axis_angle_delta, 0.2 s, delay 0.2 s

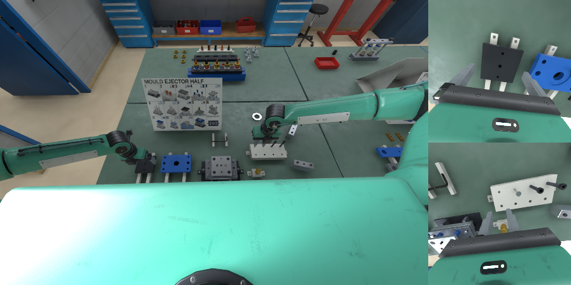R 453 -238 126, -1 1 -100, -1 -100 -1, 30. L 396 358 61, 0 -1 -100, 0 -100 1, 110. Base. Head -2 61. Camera 120 -1 751, 48 -1 -88, -3 -100 0

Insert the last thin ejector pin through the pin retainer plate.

right position: 2.8 -4.8 -0.6; rotation: -0.04 -1.00 0.00 0.4
left position: 0.0 0.0 0.0
base: 0.0 0.0 0.0
